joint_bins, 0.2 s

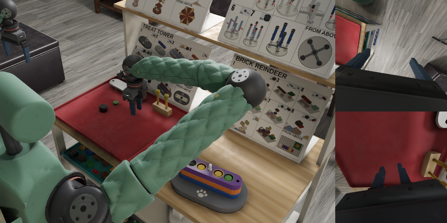R joints 120 28 -110 117 -68 74 -10, 619 9 86, 0 0 -100, 100 3 0, 35. L joints 122 87 -92 119 107 -115 36, 517 552 227, 0 0 -100, 0 100 0, 110. Torso joints 454. Camera -339 -710 989, 68 40 -61, 52 -86 1

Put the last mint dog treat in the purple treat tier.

123 110 130 111 129 126 129 80 128 128 128 128 128 128 128 255 128
